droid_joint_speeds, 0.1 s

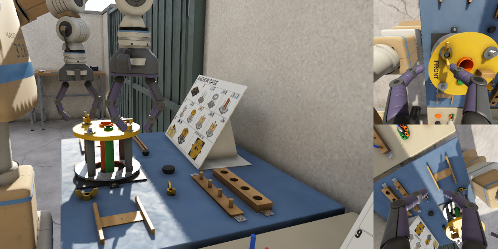R joints 130 47 -119 131 -73 20 20, 307 -301 221, 0 1 -100, -87 50 0, 32, tips 0 -25 146, 0 24 147. L joints 119 -9 -104 120 -60 15 41, 226 27 175, 1 0 -100, 100 2 1, 51, tips 0 36 146, 0 -32 146. Torso joints 547. Base. Camera 163 -864 367, 40 88 -24, 91 -41 3

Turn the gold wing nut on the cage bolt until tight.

[-0.02, -0.01, 0.00, -0.01, 0.01, -0.02, 0.01, 0.75, 0.000, 0.000, 0.000, 0.000, 0.000, 0.000, 0.01, 0.04, 0.12, 0.52, 0.01, -0.18, 0.47, 0.61, 0.000, 0.000, 0.000, 0.000, 0.000, 0.000, 0.006, 0.000, 0.000, 0.00]
